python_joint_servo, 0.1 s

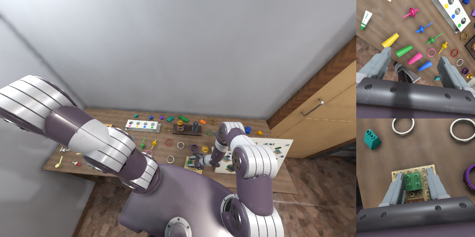R joints -19 58 49 87 118 46 -19, 283 35 29, -5 65 -76, 100 8 1, 43. L joints 88 13 17 114 28 38 117, 139 527 325, 29 1 -96, 71 -68 20, 94. Torso joints 821. Base. Camera 10 27 908, 56 20 -80, 34 -94 0
right.servo_j([-0.325, 1.004, 0.859, 1.518, 2.067, 0.795, -0.337])
right.gripper.move(0.043)
left.servo_j([1.531, 0.234, 0.292, 1.988, 0.492, 0.660, 2.040])
left.gripper.move(0.094)
torso.move(0.821)
base.move(0.000, 0.000, 0.000)

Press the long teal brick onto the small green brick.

right.servo_j([-0.323, 0.962, 0.819, 1.612, 2.077, 0.799, -0.354])
left.servo_j([1.531, 0.229, 0.303, 1.982, 0.492, 0.660, 2.040])
